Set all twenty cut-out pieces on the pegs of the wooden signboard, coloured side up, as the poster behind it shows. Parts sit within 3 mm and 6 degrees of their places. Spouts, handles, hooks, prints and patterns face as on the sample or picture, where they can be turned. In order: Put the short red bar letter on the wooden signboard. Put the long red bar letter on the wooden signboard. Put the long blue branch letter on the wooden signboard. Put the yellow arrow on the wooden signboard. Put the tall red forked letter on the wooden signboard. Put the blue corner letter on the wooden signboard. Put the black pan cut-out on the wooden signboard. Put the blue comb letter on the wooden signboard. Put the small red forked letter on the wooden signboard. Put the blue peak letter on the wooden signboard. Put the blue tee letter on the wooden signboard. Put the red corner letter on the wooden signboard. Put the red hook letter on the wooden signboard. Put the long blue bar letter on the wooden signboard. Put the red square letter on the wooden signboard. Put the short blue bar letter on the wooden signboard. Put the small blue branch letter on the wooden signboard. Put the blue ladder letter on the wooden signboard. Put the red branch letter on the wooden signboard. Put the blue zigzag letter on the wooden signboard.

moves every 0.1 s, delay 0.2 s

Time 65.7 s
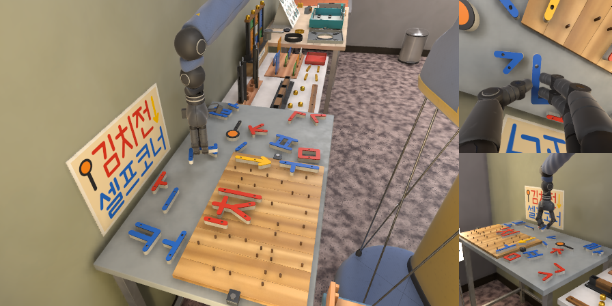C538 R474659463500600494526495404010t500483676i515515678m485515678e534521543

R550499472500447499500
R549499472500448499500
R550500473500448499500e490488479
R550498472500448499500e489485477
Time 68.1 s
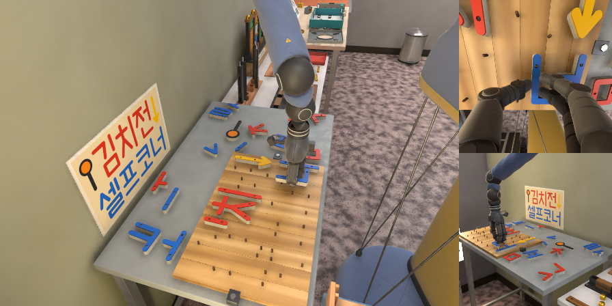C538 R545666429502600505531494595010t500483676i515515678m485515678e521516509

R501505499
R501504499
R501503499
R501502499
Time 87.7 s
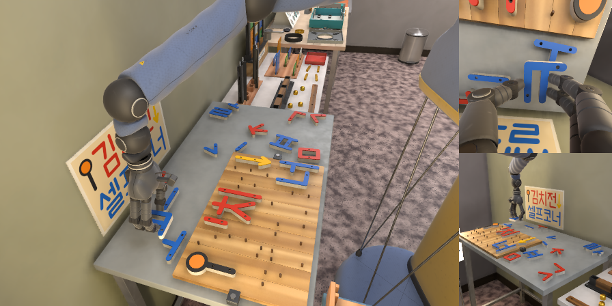C538 R450658392498600497489497401041t500469676i515532678m485532678e517537472

R558499511500472498500e504490539
R559500512500472498500e504488534
R559500513500472498500
R558499512500473499500
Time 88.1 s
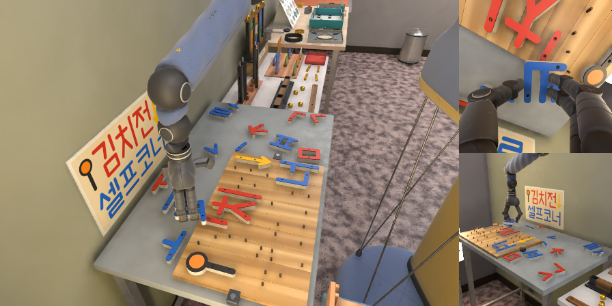C538 R472658398500600497525497403041t500469676i515532678m485532678e517531490

R558500512500473499500
R559500512500472498500e504491520
R559500512500472498500
R558500511500472498500e505503519
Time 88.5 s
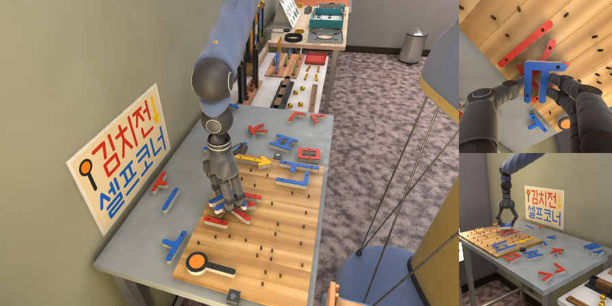C538 R500658406501600497566497425041t500469676i515532678m485532678e519527503

R557502511500473498500
R553503511500475499500
R546505509501478499500
R536508506501483499500
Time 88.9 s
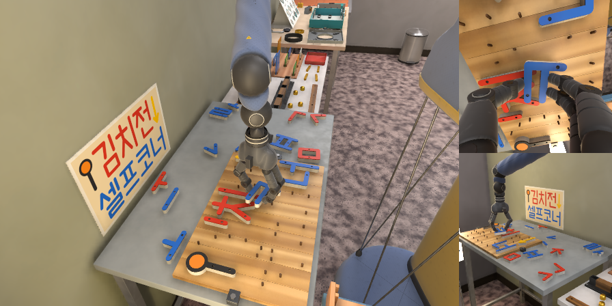C538 R521659411502600498588497453041t500469676i515532678m485532678e521527511

R523508503500490499500
R512506502500495499500
hold
hold
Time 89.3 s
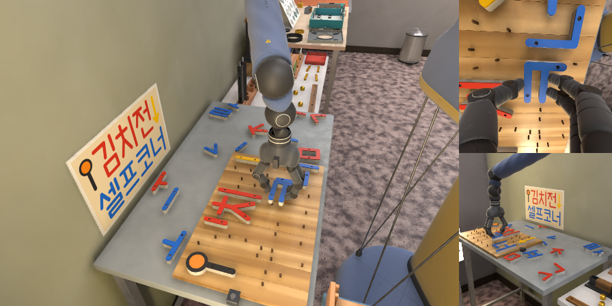C538 R532662414503600499595496469041t500469676i515532678m485532678e521529512

R501499499
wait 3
R500499499
R499499498
hold
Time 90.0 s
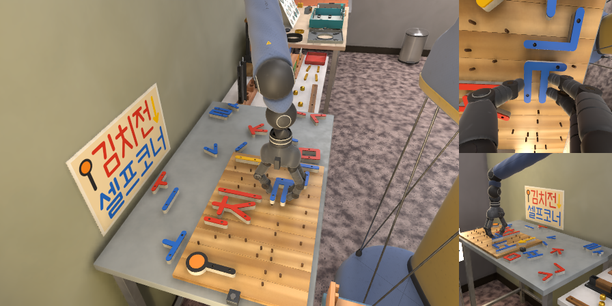C538 R532663414504600499595496469041t500469676i515532678m485532678e521530512

R501499499
hold
hold
R501501499
R500503499499499500500
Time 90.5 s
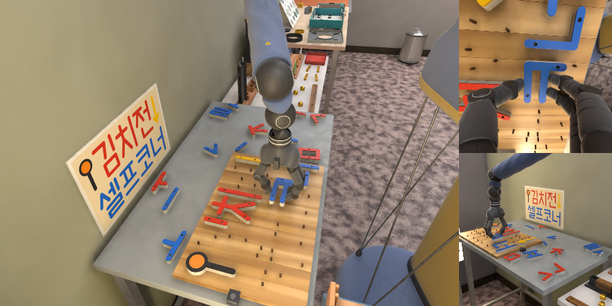C538 R531663414504600499595496469041t500469676i515532678m485532678e521530511

R500504499
R501504499
R502504499e500502499
R501504499
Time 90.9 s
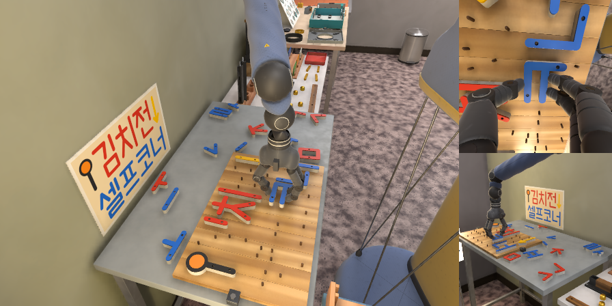C538 R531665414504600498595496470041t500469676i515532678m485532678e521531512

R501504499
R501505499
R501504499
R501503499
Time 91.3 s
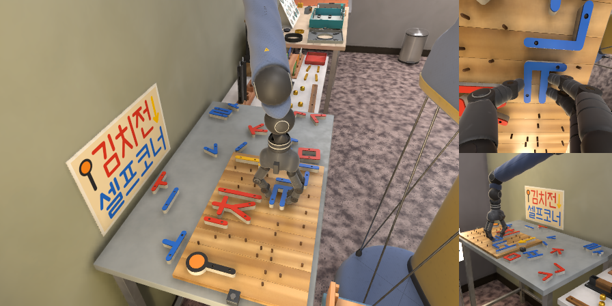C538 R531667414504600498595496470040t500469676i515531678m485532678e521532511

hold
R501500499
hold
hold
R501499499
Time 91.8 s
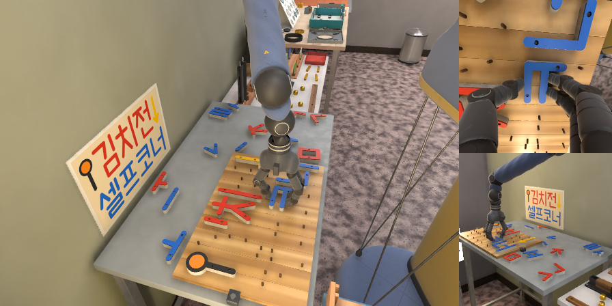C538 R531668414504600498595496470042t500467677i515532678m485532678e521533511

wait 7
Rt500510498i500492498m500491498
Rt500503499i500497499m500497499
Rt500499500i500501500m500501500
Rt500498500i500502500m500502500
Rt500497500i500503500m500503500
Ri500503500m500503500
Ri500502500m500502500
Rt500498500
R501498499
R501493499
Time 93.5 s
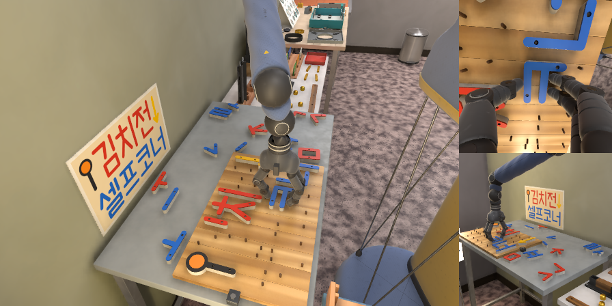C538 R531668414504600498595496470049t500464676i515536678m485536678e521533511

R500487501t500499500
R500483508500499500500
R500484516500498500500
R499487530500495500500
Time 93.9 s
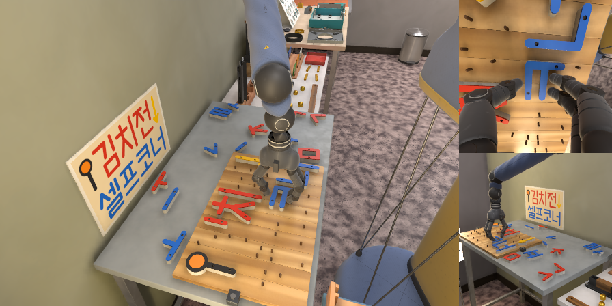C538 R531664415504600498595496471050t500463676i515536678m485536678e522530514

R498490543501493500500e515487539
R499494551501492500500e519487544
R498498554500492500500e523489549
R498499555500491500500
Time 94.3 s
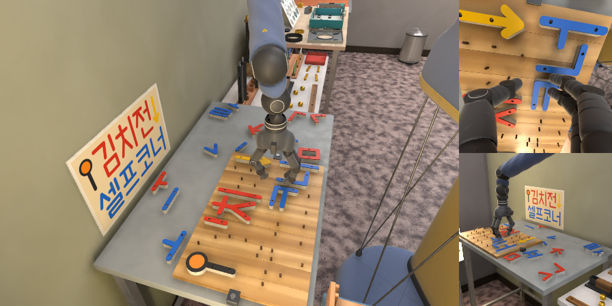C538 R529660433503600499598496480050t500463676i515536678m485536678e528524530

R497498555501491500500
R498499555501492500500
R498499555501492501500e531492543
R498499555501491501500e533491542
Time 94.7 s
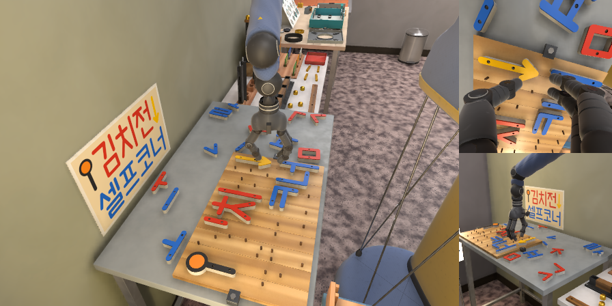C538 R527660458504600499600496493050t500463676i515536678m485536678e539521552

R497498555501491500500e534492540
R498499556501492500500e537495540
R497498555500492500500
R498501555501491500500e542510539
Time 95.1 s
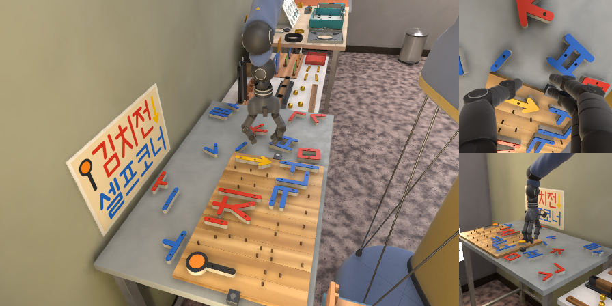C538 R525660486503600500600497508050t500463676i515536678m485536678e554517570

R497500552501492501500e540511534
R499505546501493501500
R498507537501494501500
R499506524501496500500
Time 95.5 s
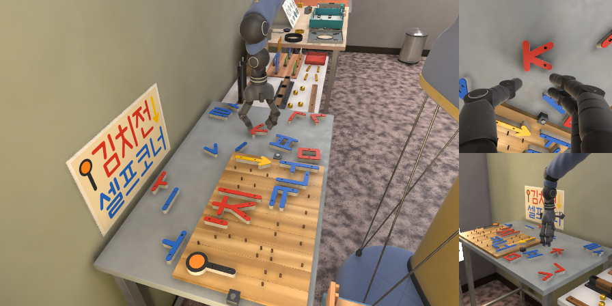C538 R523661506502600500598498519050t500463676i515536678m485536678e570520585

R500505512
R500503505
hold
hold
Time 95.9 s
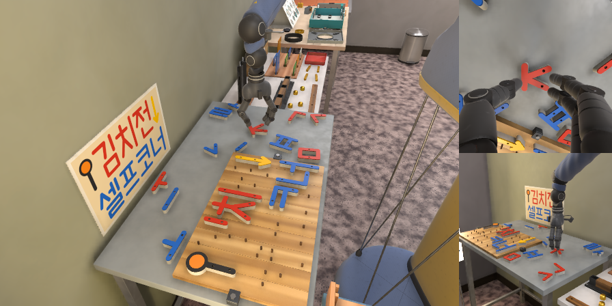C538 R522664513503600500597497522050t500463676i515536678m485536678e574521588

hold
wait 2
R501498498
hold
hold
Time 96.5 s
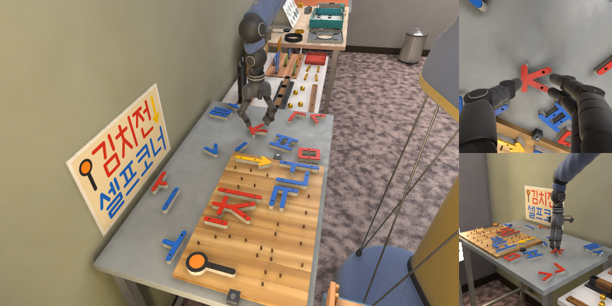C538 R522664513503600501598497522050t500463676i515536678m485536678e574521588

hold
R501500499500499501500t500491500i500509500m500509500
R501501498t500488500i500513500m500512500
R501503498i500511500m500511500
R501504498e502509502
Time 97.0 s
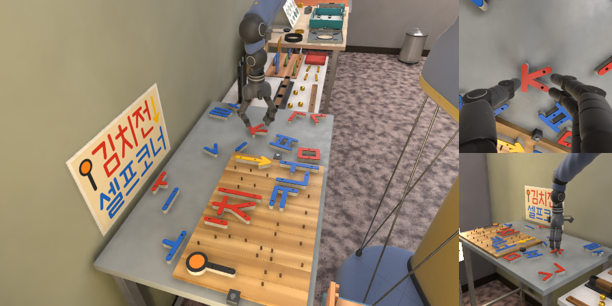C538 R522664513502600501597498523064t500456677i515543678m485542678e574521588

R501506499t500498500e504513503
R502507500e504515502
R501508499
R501510499
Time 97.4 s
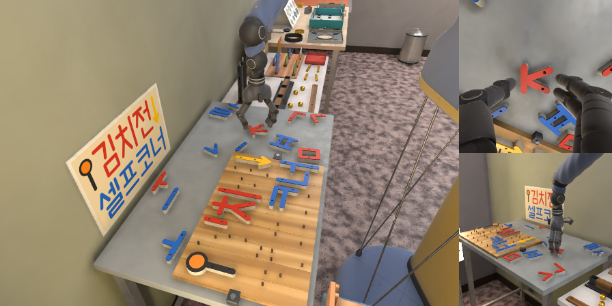C538 R522668513502600501597498523075t500451677i515548678m485548678e575526588

R500509499
R501505499
R501501499
R501499499
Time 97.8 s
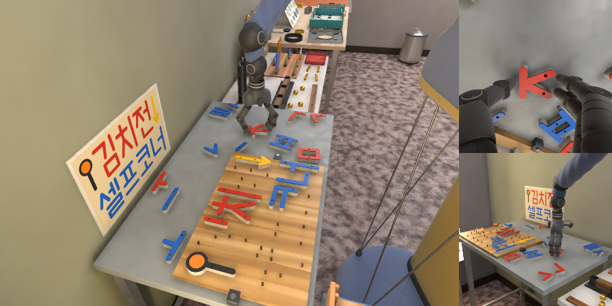C538 R522672513502600501597498523075t500451677i515548678m485548678e574528587

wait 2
Rt500508500i500492500m500492500
Rt500512500i500488500m500488500
Rt500512500i500488500m500488500
Rt500501500i500499500m500499500
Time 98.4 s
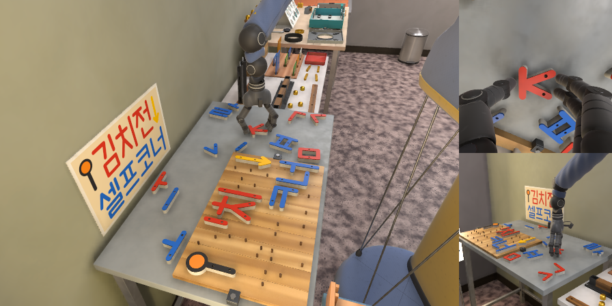C538 R522672513502600501597498523063t500457677i515542678m485542678e574528588

Rt500507498i500497499m500497499
Rt500512497i500493498m500493498
R501494499t500513497i500491498m500491498
R501485499t500514497i500488498m500488498
R500477494500501500500
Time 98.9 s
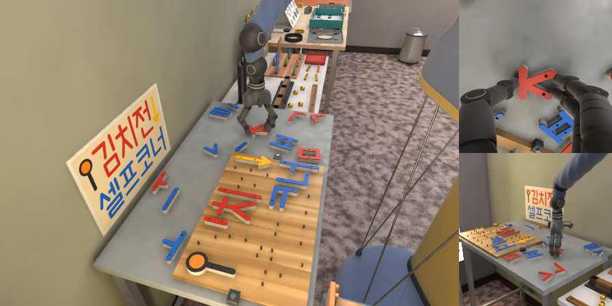C538 R522672513502600501597498523060t500459676i515541678m485541678e574528588

R497473486500502500500
R492475474500505500500e483491488
R487481460500508499500e469492478
R483489449500510499500
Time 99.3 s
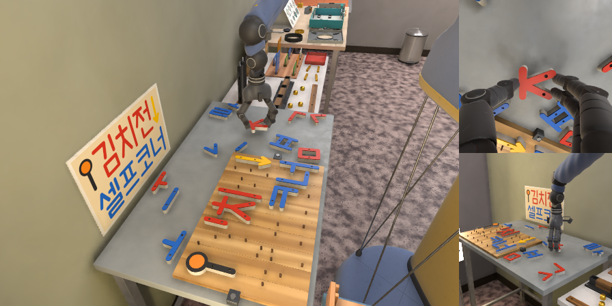C538 R521662509501600500598499520060t500459676i515541678m485541678e572524586

R480494443501511500500
R481498441501511500500
R482499441500511500500e459508458
R481499441500512500500e461506456
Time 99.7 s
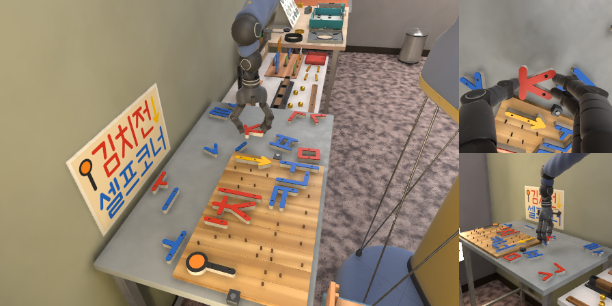C538 R514658486502600501600498505060t500459676i515541678m485541678e553525569

R481498440500512500500e464507456
R481499440499511501500e467508455
R482501443500511501500
R483501447500510500500
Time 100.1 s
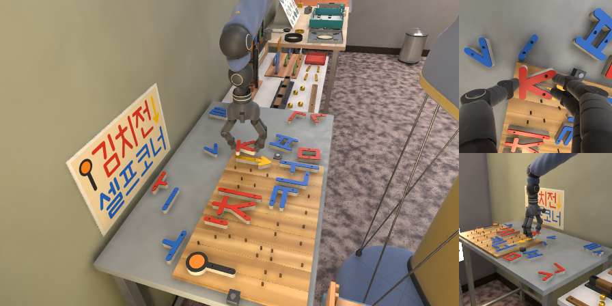C538 R506659460503600500599497487060t500459676i515541678m485541678e537527548

R486506454500509500500
R490507467499507501500
R495507480499504501500
R498504491
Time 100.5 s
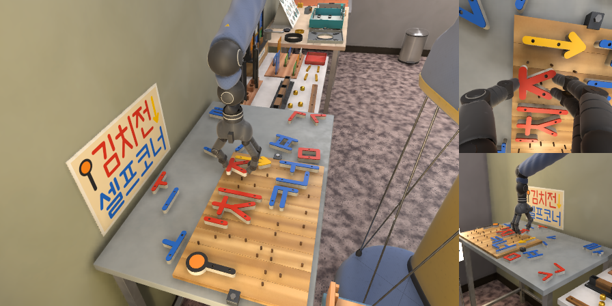C538 R499661438503600500596497472060t500459676i515541678m485541678e529532531

R500501496
hold
hold
hold
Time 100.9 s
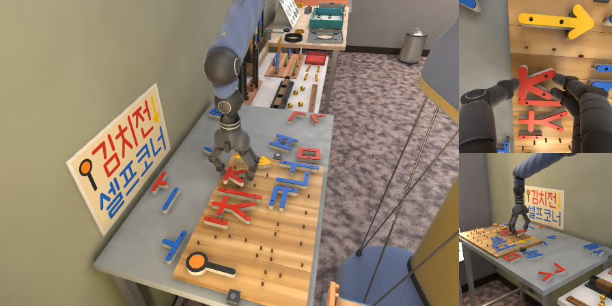C538 R498663435503600499595497470060t500459676i515541678m485541678e528534529

hold
hold
R501499500
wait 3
R501499499
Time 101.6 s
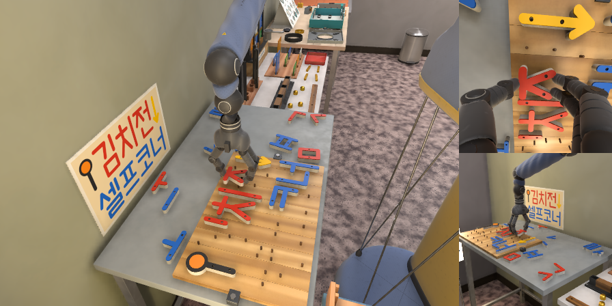C538 R498663435503600499595497470060t500459676i515541678m485541678e528534529

R500501499501501501500
R500503499502501501500
R501503499
R501503499
R500504499
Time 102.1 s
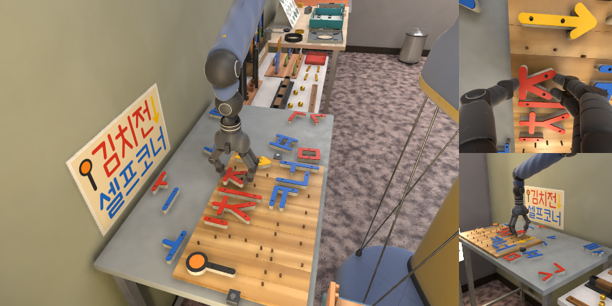C538 R498665435502600501595499469060t500459676i515541678m485541678e527534528

R500504499
R501504499
R501504499
R501503499
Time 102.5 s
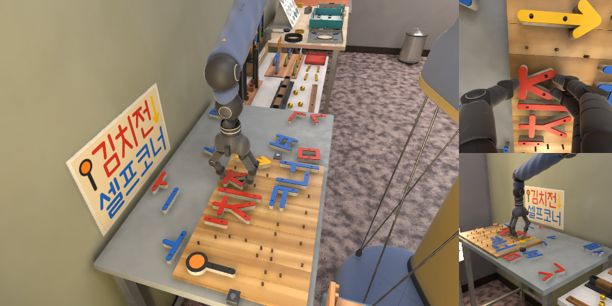C538 R498667435502600501595499469059t500459676i515541678m485541678e527536527

R501501499
R501500499
hold
hold
Rt500510498i500492499m500492499
